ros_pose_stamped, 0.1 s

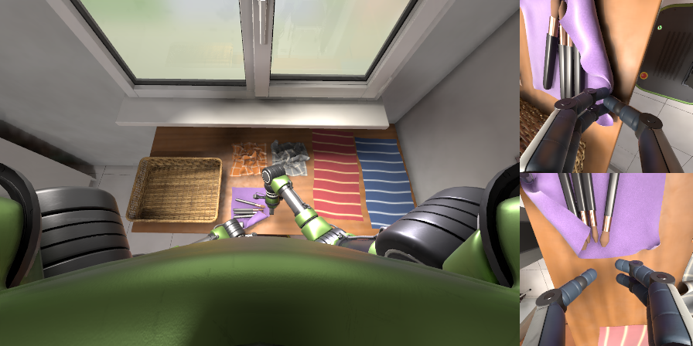R 292 -54 78, 0 0 -100, 100 -1 0, 26, tips 0 -22 146, 12 21 147, -12 21 147. L 181 97 23, 44 0 -90, -90 -7 -44, 0, tips 0 5 144, 12 -4 146, -12 1 146. Base. Head 0 69. Camera 87 1 1027, 36 0 -93, 0 -100 0
right_pose: {position: {x: 0.2924, y: -0.0543, z: 0.0782}, orientation: {x: -0.709, y: -0.705, z: -0.001, w: 0.000}}
right_gripper: {position: 0.0258}
right_thumb: {thumb_x: 0.0000, thumb_y: -0.0221, thumb_z: 0.1456}
right_index: {index_x: 0.0115, index_y: 0.0207, index_z: 0.1468}
right_middle: {middle_x: -0.0115, middle_y: 0.0209, middle_z: 0.1470}
left_pose: {position: {x: 0.1814, y: 0.0971, z: 0.0227}, orientation: {x: -0.713, y: 0.664, z: -0.163, w: 0.154}}
left_gripper: {position: 0.0000}
left_thumb: {thumb_x: 0.0000, thumb_y: 0.0046, thumb_z: 0.1437}
left_index: {index_x: 0.0115, index_y: -0.0044, index_z: 0.1464}
left_middle: {middle_x: -0.0115, middle_y: 0.0008, middle_z: 0.1455}
base: {forward: 0.0000, left: 0.0000, turn_left: 0.000}
head: {pan: -0.001, tilt: 1.200}

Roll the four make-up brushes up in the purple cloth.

right_pose: {position: {x: 0.2890, y: -0.0440, z: 0.0769}, orientation: {x: -0.709, y: -0.705, z: -0.001, w: 0.000}}
right_gripper: {position: 0.0259}
right_thumb: {thumb_x: 0.0000, thumb_y: -0.0222, thumb_z: 0.1455}
right_index: {index_x: 0.0115, index_y: 0.0212, index_z: 0.1471}
right_middle: {middle_x: -0.0115, middle_y: 0.0211, middle_z: 0.1470}
left_pose: {position: {x: 0.1814, y: 0.0971, z: 0.0226}, orientation: {x: -0.713, y: 0.664, z: -0.163, w: 0.154}}
left_thumb: {thumb_x: 0.0000, thumb_y: -0.0125, thumb_z: 0.1340}
left_index: {index_x: 0.0115, index_y: 0.0108, index_z: 0.1386}
left_middle: {middle_x: -0.0115, middle_y: 0.0142, middle_z: 0.1381}
base: {forward: 0.0001, left: 0.0000, turn_left: 0.000}
